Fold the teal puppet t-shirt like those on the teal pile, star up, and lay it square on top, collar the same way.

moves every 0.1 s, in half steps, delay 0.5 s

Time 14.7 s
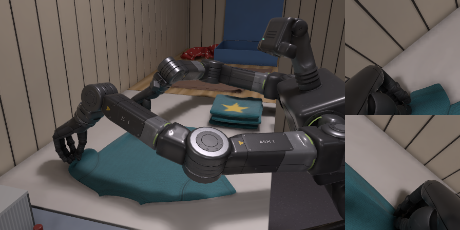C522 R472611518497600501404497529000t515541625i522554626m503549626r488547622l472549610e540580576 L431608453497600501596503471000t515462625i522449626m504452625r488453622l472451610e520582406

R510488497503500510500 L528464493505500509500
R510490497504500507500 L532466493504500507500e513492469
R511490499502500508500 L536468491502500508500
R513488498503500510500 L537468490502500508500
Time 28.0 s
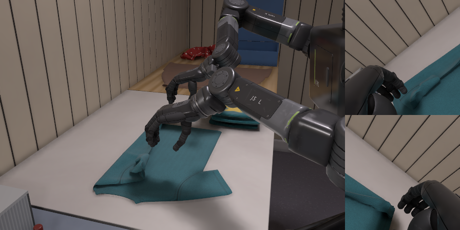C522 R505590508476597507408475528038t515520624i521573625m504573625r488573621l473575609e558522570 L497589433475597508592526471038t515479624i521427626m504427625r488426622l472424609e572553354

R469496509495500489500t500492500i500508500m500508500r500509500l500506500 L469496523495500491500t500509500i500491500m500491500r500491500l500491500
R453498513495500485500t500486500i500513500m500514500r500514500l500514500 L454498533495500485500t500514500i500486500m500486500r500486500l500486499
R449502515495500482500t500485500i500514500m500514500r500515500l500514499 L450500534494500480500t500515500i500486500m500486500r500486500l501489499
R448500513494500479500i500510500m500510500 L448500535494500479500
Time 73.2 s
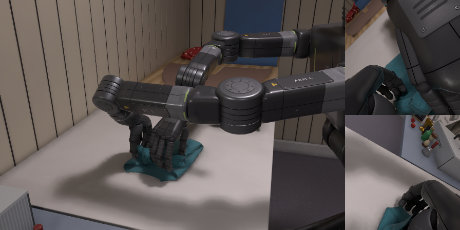C522 R502605438499600499445499416048t515516624i521578625m504578625r488578622l473580609e546547531 L478605455499600499460498408048t515485624i521423625m504422625r487421622l472420609e537555409

R502482508489500505500 L510482506489500505500
R505482513489500505500 L511482508490500507500
R507482519491500505500 L511482512490500507500
R506484521492500506500 L511484512491500505500
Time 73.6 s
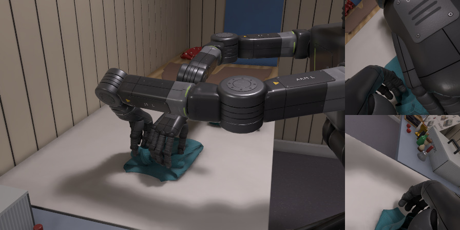C522 R501602438496600493445492417048t515516624i521578625m504578625r488578622l473580609e546548534 L478603454496600493460492408048t515485624i521423625m504422625r487421622l472420609e537553407

R506484521492500506500 L510486515491500505500
R506486521493500504500 L509486513493500504500
R507488519495500503500 L509488513495500503500
R505492511
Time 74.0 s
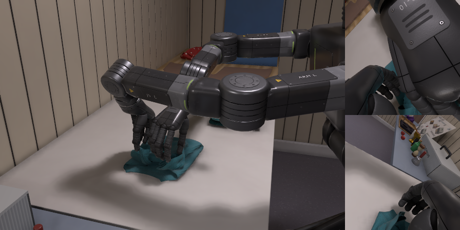C522 R501599440493599486446484417048t515516624i521578625m504578625r488578622l473580609e546549539 L480600455492599487461484409048t515485624i521423625m504422625r487421622l472420609e538551404

hold
hold
hold
hold
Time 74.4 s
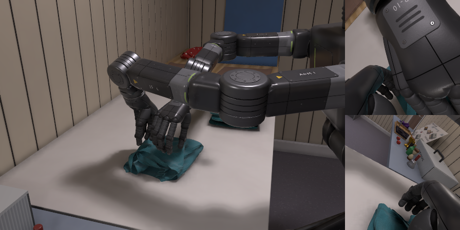C522 R502597443489598481446478418048t515516624i521578625m504578625r488578622l473580609e547549546 L481598457489598481462478410048t515485624i521423625m504422625r487421622l472420609e538549404

hold
hold
hold
R506492508498498501500t500495500i500504500m500505500r500505500l500505500 L496486497501496502500t500502500i500497500m500498500r500498500l500497500e500488500
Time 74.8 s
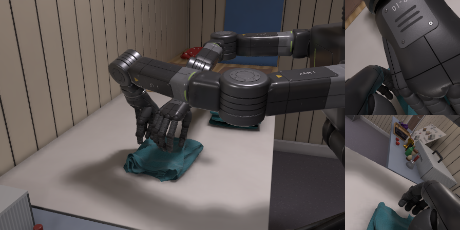C522 R502596444489597480446477419048t515516624i521578625m504578625r488578622l473580609e547549547 L481597458489597480462478410048t515485624i521423625m504422625r487421622l472420609e537548404

R511486517496498502500t500493500i500507500m500507500r500508500l500506501 L489474496504490503500
R514480522496498502500 L481464494505488504500m500498500
R517480525496498502500l500502500 L480464492506486504500
R516480528496496502500l500502500 L478462489506486504500
R515484530496496505500 L478460484507484505500
R515486535496498505500 L481460480507482505500
R515492537495498503500 L486462476507480505500
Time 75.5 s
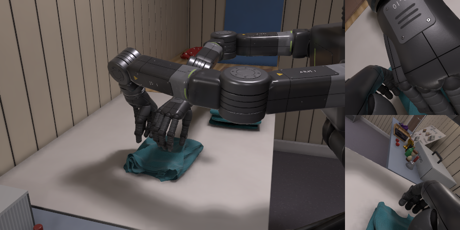C522 R503595445488597479447476418055t515512624i521582625m504582625r487582622l472585609e547548550 L480595457489598481465478409051t515486624i521421625m504421625r487420622l472418609e538546404

R515494542495498503500l500501499 L490464471509480504500
R514496545493500504500 L494466467510478502500
R515496546493500504500l500502499 L498470461509478500500
R514496549493500504500 L498470456509478500500
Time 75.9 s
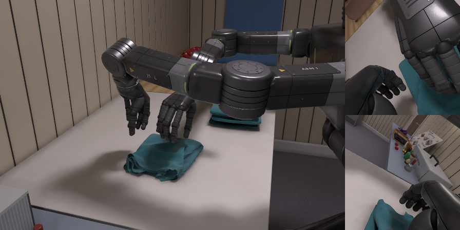C522 R506592451487596476450473418062t515509624i521585625m504585625r487586622l472589609e549547557 L475588455488598484475482405052t515486624i521420625m504420625r487420622l472417609e538544403

R513496552493500504500l499503499 L500472451509478500500e515490459
R513496552493500504500 L500472446510478497500
R512498550493500504500 L498474443510478497500
R511498548493500504500 L497476441509478500500
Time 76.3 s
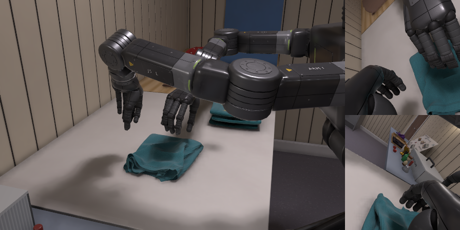C522 R508590459484595472451468419062t515509624i521585625m504585625r487586622l473587610e553549566 L472581449487599489489487401052t515486624i521420625m504420625r487420622l472417609e540542397

R508498547493500504500 L498480438509480500500
R509498545493500504500 L498482438508480498500
R507502541492500502500 L498486438508482498500
R506506538492500502500e527500531 L500490442506482499500
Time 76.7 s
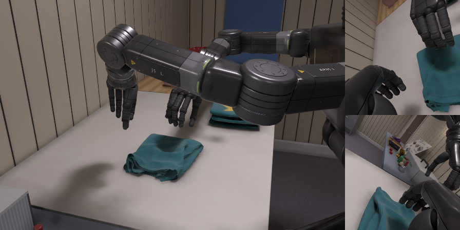C522 R510590469482593468452463421062t515508624i521585625m504585625r487586622l473586610e558551577 L472576440490599493505494400052t515486624i521420625m504420625r487420622l472417609e543541388

R505508536493502504500e525492528 L499492445506484499500e518496473
R506508530493502504500e521484523 L499492449506486499500
R506506529493502504500e519486520 L500492451504488500500
R506506524495500503500e517492516 L502494459504490500500
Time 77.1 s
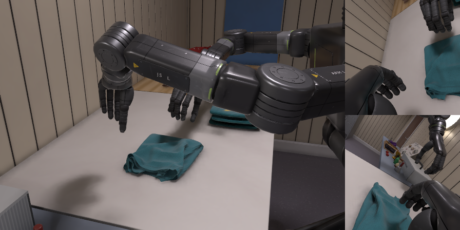C522 R512590478479590463453457423062t515508624i521585625m504585625r487586622l473586610e565552586 L471572427491600499519500402052t515486624i521420625m504420625r487420622l472417609e547541380

R504504516496500502500e509494509 L502498477
Re500492500 L501498493
hold
hold
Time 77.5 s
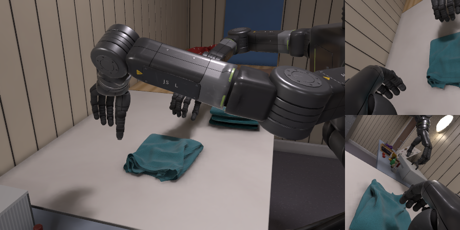C522 R513591485477588458453452426062t515508624i521585625m504585625r487586622l473586610e571551592 L470570416492600502531505405052t515486624i521420625m504420625r487420622l472417609e551540374

hold
hold
hold
R504496498499500498500
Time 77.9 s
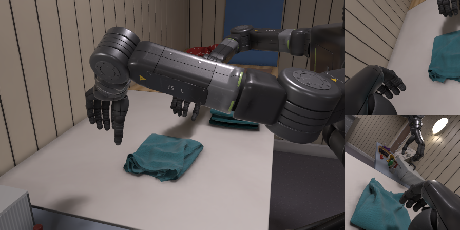C522 R513593488475586456454450427062t515508624i521585625m504585625r487586622l473586610e573550594 L470570410492600504535507406052t515486624i521420625m504420625r487420622l472417609e553541372

R505496497496502493500
R506494495491504487500
R509492491486506480500
R511488490482510473500
R512486487478512466500e496498497
R514484484475514459500e495494494
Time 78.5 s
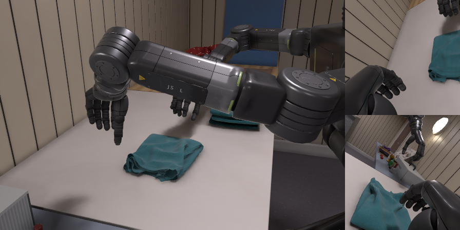C522 R513592488476586456453450427062t515508624i521585625m504585625r487586622l473586610e573549594 L470570410492600504535506406052t515486624i521420625m504420625r487420622l472417609e553541372

R512478480469516453500e492492493
R511472478466518446500e493494495
R510470479462518439500e492494493
R507464478459522433500e492492493
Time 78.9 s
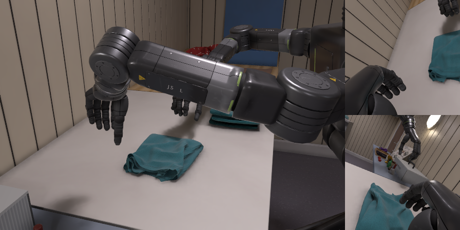C522 R514591486485585449444450434062t515508624i521585625m504585625r487586622l473586610e572550594 L470570410492600504535507406052t515486624i521420625m504420625r487420622l472417609e553541372

R503462480458524427500e491492491
R499460480455526420500e492496493
R490454485451528417500e494496492
R483456488450530411500e490496489
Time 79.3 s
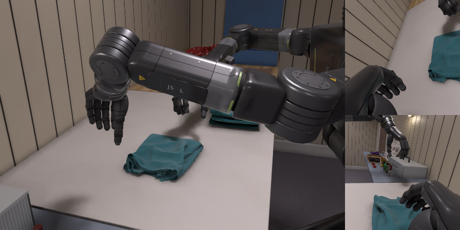C522 R517587481505574433422461451062t515508624i521585625m504585625r487586622l473586610e571549593 L470570410492600504535506406052t515486624i521420625m504420625r487420622l472417609e553541372

R476458492448530407500e491494491
R469464496447532404500e490496489
R461466502445534400500
R456474507443536397500
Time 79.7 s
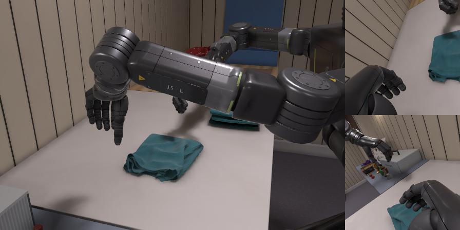C522 R518578476523542412404495473062t515508624i521585625m504585625r487586622l473586610e570547592 L470570410492600504535506406052t515486624i521420625m504420625r487420622l472417609e553541372

R454484510444536394500
R451492514443538392500
R451504518440540391500
R457516522441540393500
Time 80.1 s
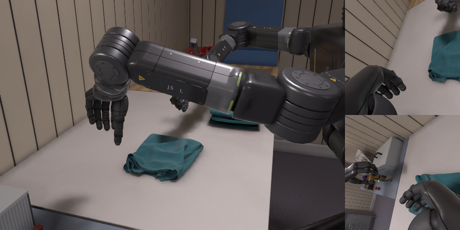C522 R513568474514494401414548485062t515508624i521585625m504585625r487586622l473586610e568545590 L470570410492600504535506406052t515486624i521420625m504420625r487420622l472417609e553541372

R463524524442540395500
R469530523445540396500
R479538520445542396500
R487542518446544398500
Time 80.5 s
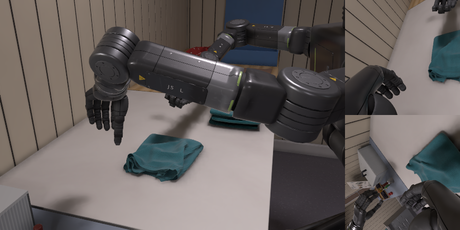C522 R501564476471460413462588472062t515508624i521585625m504585625r487586622l473586610e566543588 L470570410492600504535506406052t515486624i521420625m504420625r487420622l472417609e553541372

R496544513447544401500
R504544512450544406500
R513544509451544408500
R519540506453544412500
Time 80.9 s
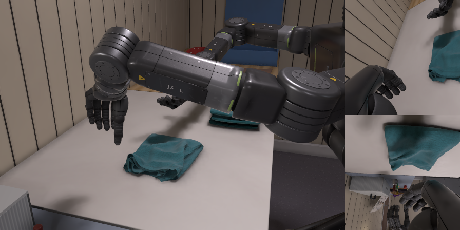C522 R491569481421472445516577439062t515508624i521585625m504585625r487586622l473586610e565541586 L470570410492600504535506406052t515486624i521420625m504420625r487420622l472417609e553540372

R523536502456542417500
R526530498461540423500
R529526496465538426500e492492488
R529520496468538433500e495484491
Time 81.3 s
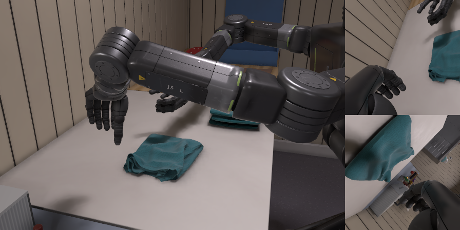C522 R488580485405520475531530410062t515508624i521585625m504585625r487586622l473586610e563539584 L470570410492600504535507406052t515486624i521420625m504420625r487420622l472417609e553540372

R529516494471536438500
R528510493474532444500
R527510491477528451500e494494492
R523506493481524458500e497490495
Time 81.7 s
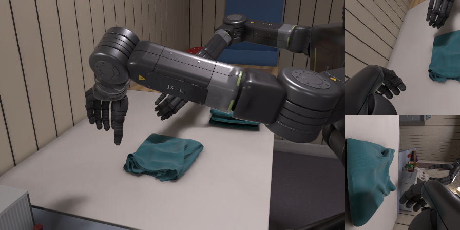C522 R493590486426566487506487401062t515508624i521585625m504585625r487586622l473586610e562538582 L470570410492600504535507406052t515486624i521420625m504420625r487420622l472417609e553540372

R520502494484520463500e497494495
R516498496487518471500e498496496
R514502497491514478500e495502494
R510498497495508487500e499496498
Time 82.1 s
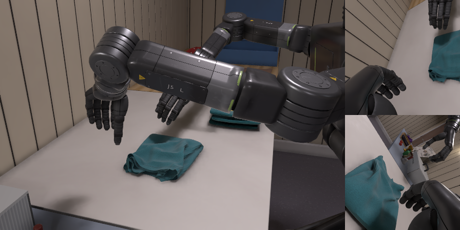C522 R500595485459590484472471408062t515508624i521585625m504585625r487586622l473586610e561536581 L470570410492600504535507406052t515486624i521420625m504420625r487420622l472417609e553540372

R506498499496504493500
hold
hold
R501498502500500500500
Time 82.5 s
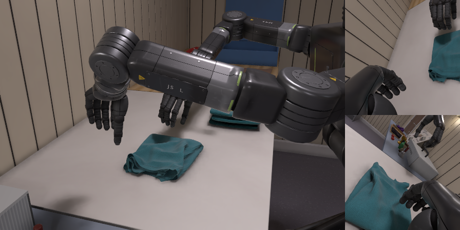C522 R504596483481596478450471418062t515508624i521585625m504585625r487586622l473586610e561535580 L470570410492600504535507406052t515486624i521420625m504420625r487420622l472417609e553541372

hold
Rt500501500i500499500m500499500r500499500l500503499
R504500500502500499500t500505500i500495500m500495500r500495500l500498499
R504506500504500498500l500494499
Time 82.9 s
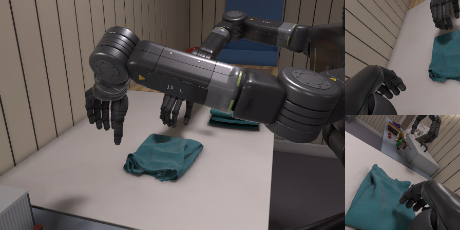C522 R506596482487596476445472421062t515508624i521585625m504585625r487586622l473586610e561535580 L470570410492600504535507406052t515486624i521420625m504420625r487420622l472417609e553541372

R503512501505500497500t500505500i500495500m500495500r500495500
R502514499507500496500t500501500i500499500m500499500r500496500
R502516499507500496500t501513498i500493499m500496499
R502520499509500495500t500502500i500498500m500498500
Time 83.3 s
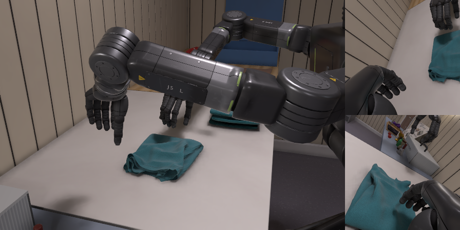C522 R505596482487596476445472421062t515509624i521585625m504585625r487586622l473586610e561535580 L470570410492600504535507406052t515486624i521420625m504420625r487420622l472417609e553541372

R503522501509500495500t501512499i500493500m500496500
R503522501509500495500t500496501i500502501m500500501
R503524501509500495500i500502500
R502524499507500496500
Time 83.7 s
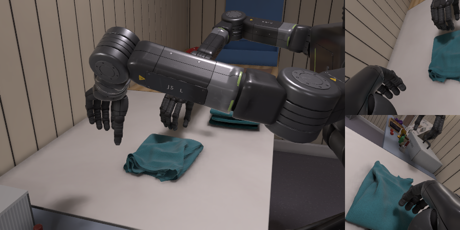C522 R506599482489597479445476420051t515514624i521579625m504579625r488580622l473580609e560535578 L470570410492600504535507406052t515486624i521420625m504420625r487420622l472417609e553541372

R500522500505500497500m500501500
R501520502504500498500
R503518501504500498500e495500489
R503516501
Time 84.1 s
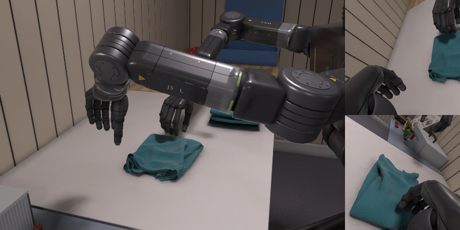C522 R506603482492599485444483419038t516522624i521574625m504576625r488578622l473580609e558535575 L470570410492600504535507406052t515486624i521420625m504420625r487420622l472417609e553541372

R503508501
hold
hold
hold
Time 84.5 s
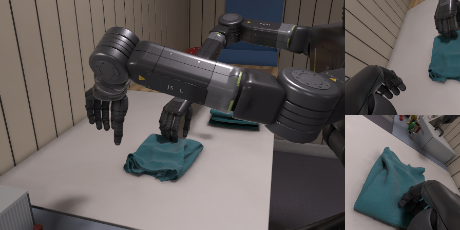C522 R506609482495599489444488418046t515517625i521578625m504578626r488578622l473580609e556537573 L470570410492600504535507406052t515486624i521420625m504420625r487420622l472417609e553541372

hold
hold
hold
hold
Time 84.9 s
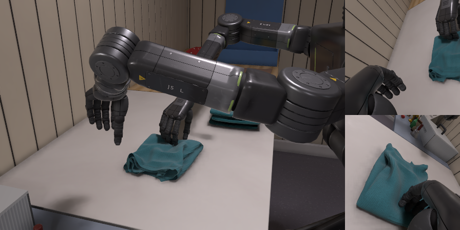C522 R506611482495599490443489418046t515517625i521577625m504578625r488578622l473580609e556537571 L470570410492600504535507406052t515486624i521420625m504420625r487420622l472417609e553540372

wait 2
Rm499500500
R501500502502500499500t500503500i500498500m500498500r500498500l500497500
R500500500t500505500i500495500m500495500r500495500l500495500
R498498496504500498500t500505500l500495500
R498498496t500505500i500495500m500495500r500495500l500495500
R498498496t500504500i500495500m500495500r500495500l500495500
R498500496498500501500t500504500i500495500m500495500r500495500l500495500
R500500496496500502500t500505500i500495500m500495500r500495500l500495500
R501500497496500502500t499505500i500495500m500495500r500495500l500495500
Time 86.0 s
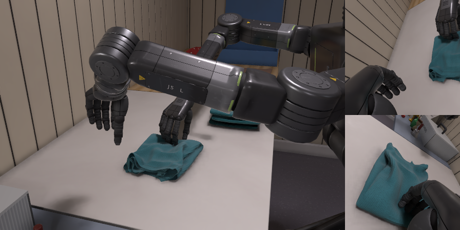C522 R506611482495599491443490418040t515520625i521575625m504575625r488575622l473577609e555537571 L470570410492600504535507406052t515486624i521420625m504420625r487420622l472417609e553540372

R499500498496500502500t499505500i500495500m500495500r500495500l500495500
R498500496496500502500t500505500i500495500m500495500r500495500l500495500
R498500496495500503500t500505500i500495500m500495500r500495500l500495500
R499500498496500505500t500506500i500495500m500495500r500495500l500495500
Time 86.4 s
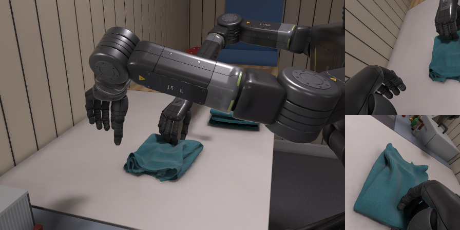C522 R505611481495600491444490418030t516525625i521569625m504569625r488569622l473571609e555537570 L470570410492600504535507406052t515486624i521420625m504420625r487420622l472417609e553540372

R499500498494500505500t500506500i500495500m500495500r500495500l500495500
R501500497493500504500t500506500i500494500m500495500r500495500l500495500
R501500497491500505500t500507499i500494500m500495500r500494500l500495500
R499500498488500506500t500508499i500494500m500495500r500494500l500495500
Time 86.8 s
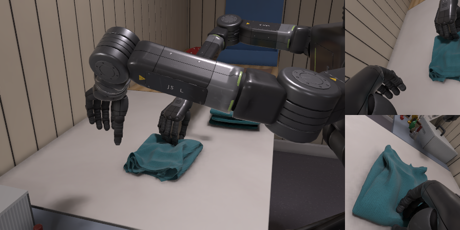C522 R504611479494599489444487418018t515530625i521563625m504563625r488564622l472564609e555538570 L470570410492600504535507406052t515486624i521420625m504420625r487420622l472417609e553540372

R499502498486500507500t500508499i500493499m500494499r500494500l500495500
R500502500489500505500t501508500i500492499m500494500r500494499l500495500
Rt501504499i500492498m500494500r500494499l500495500
Rt501504498m500494499
